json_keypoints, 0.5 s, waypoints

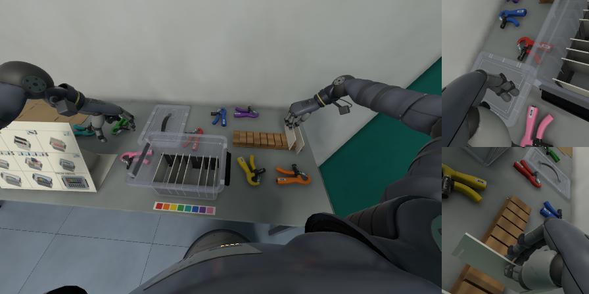R 507 -451 133, 0 0 -100, 31 95 0, 0, tips 15 41 125, 24 55 126, 6 55 126, -10 40 63, -21 39 56. L 532 244 245, -11 15 -98, -61 77 19, 75, tips 15 -2 124, 24 -92 125, 6 -92 125, -10 -40 66, -21 -39 59. Base. Camera 122 -18 623, 57 -14 -81, -24 -97 0
{"right": {"points": [507.3, -451.2, 253.5, 504.0, -460.3, 133.4, 510.1, -441.3, 133.5], "thumb": [15.2, 41.1, 124.9], "index": [24.0, 54.8, 126.0], "middle": [6.0, 54.6, 125.6], "ring": [-9.7, 40.3, 62.5], "little": [-20.8, 39.2, 56.3]}, "left": {"points": [545.4, 225.7, 363.0, 503.2, 280.5, 254.0, 560.9, 207.1, 236.2], "thumb": [14.7, -1.6, 124.2], "index": [23.7, -91.8, 125.1], "middle": [6.2, -91.6, 125.4], "ring": [-9.8, -40.2, 66.2], "little": [-21.5, -39.2, 59.4]}, "base": [0.0, 0.0, 0.000]}

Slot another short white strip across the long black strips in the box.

{"right": {"points": [493.6, -349.8, 321.6, 489.6, -358.2, 201.6, 495.8, -338.8, 201.7], "thumb": [16.2, 52.9, 121.3], "index": [22.8, 48.5, 123.9], "middle": [5.5, 48.4, 122.9], "ring": [-9.7, 40.4, 58.4], "little": [-20.8, 39.8, 53.3]}, "left": {"points": [545.3, 226.0, 363.0, 503.2, 280.7, 254.0, 560.8, 207.4, 236.2], "thumb": [14.8, -2.2, 125.0], "index": [23.5, -91.4, 125.9], "middle": [6.1, -91.8, 125.4], "ring": [-9.8, -40.2, 66.3], "little": [-21.2, -39.2, 59.7]}, "base": [-0.1, 0.0, 0.000]}
